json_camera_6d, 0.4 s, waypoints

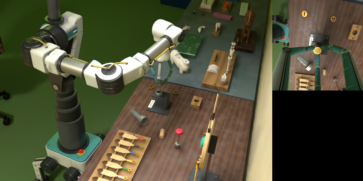R 117 -36 1600, 0 79 61, 75 41 -53, 21, tips 0 -17 198, 14 8 199, -15 9 199. Base. Camera 1088, 0 -79 -61
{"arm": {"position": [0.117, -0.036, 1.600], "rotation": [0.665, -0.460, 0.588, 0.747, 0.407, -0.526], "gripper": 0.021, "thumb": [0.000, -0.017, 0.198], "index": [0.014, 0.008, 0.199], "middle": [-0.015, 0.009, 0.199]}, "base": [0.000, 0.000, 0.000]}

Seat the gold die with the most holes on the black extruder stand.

{"arm": {"position": [0.110, -0.022, 1.585], "rotation": [0.665, -0.454, 0.593, 0.747, 0.410, -0.524], "gripper": 0.006, "thumb": [0.000, -0.005, 0.194], "index": [-0.003, -0.002, 0.193], "middle": [0.002, -0.002, 0.192]}, "base": [0.000, 0.000, 0.000]}
